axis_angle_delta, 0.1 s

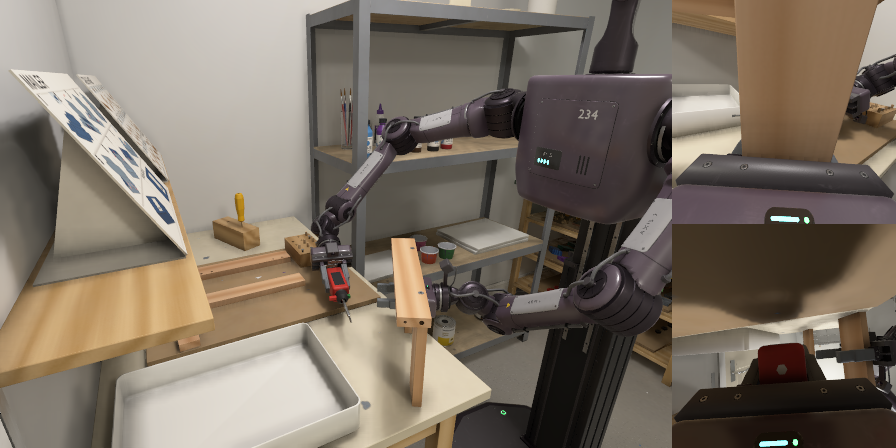R 524 -271 70, 19 89 -41, -98 21 0, 42. L 451 -166 85, 87 -49 -2, -49 -87 0, 59. Base. Camera 861 525 574, -36 -86 -36, -92 39 -1

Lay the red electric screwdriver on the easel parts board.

right position: 0.1 0.2 -1.8; rotation: 0.98 -0.21 0.05 1.0; gripper: 3.2
left position: 0.0 -0.1 0.0; rotation: -0.59 -0.76 0.28 0.8; gripper: 5.0
base: 0.0 0.0 0.0
